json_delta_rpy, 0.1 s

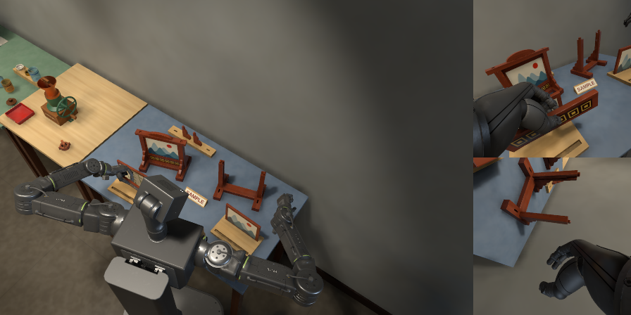R 480 -388 1032, 56 -52 -65, 68 73 -1, 31, tips 12 17 104, 20 61 105, 5 61 105, -8 34 56, -18 32 50. L 362 340 982, -10 -47 -88, -95 31 -5, 3, tips 13 -31 104, 20 -47 105, 5 -48 105, -8 -34 48, -18 -34 43. Base. Camera -416 -392 2523, 57 17 -81, 33 -94 4

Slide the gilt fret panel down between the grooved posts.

{"right": {"grip": 0.38}, "left": {"position": {"x": 0.4, "y": -9.4, "z": 21.7}, "rotation": {"roll": -1.9, "pitch": 0.0, "yaw": -1.5}, "grip": 0.00}}
